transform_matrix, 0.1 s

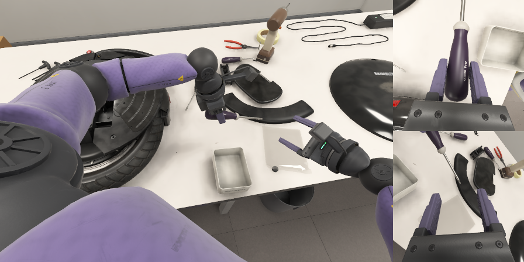R 429 5 180, 36 84 -41, 80 -4 60, 50. L 404 183 140, 21 -22 -95, -71 -71 1, 30. Camera 93 42 570, 44 32 -84, 58 -82 0
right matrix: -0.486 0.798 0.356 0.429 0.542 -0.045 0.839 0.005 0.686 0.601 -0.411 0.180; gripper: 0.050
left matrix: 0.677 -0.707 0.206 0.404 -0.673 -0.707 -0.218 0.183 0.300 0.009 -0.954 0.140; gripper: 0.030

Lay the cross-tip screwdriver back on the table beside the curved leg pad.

right matrix: -0.362 0.824 0.435 0.425 0.565 -0.178 0.806 -0.016 0.742 0.538 -0.401 0.185
left matrix: 0.637 -0.708 0.305 0.409 -0.637 -0.707 -0.308 0.199 0.433 0.002 -0.901 0.100; gripper: 0.000
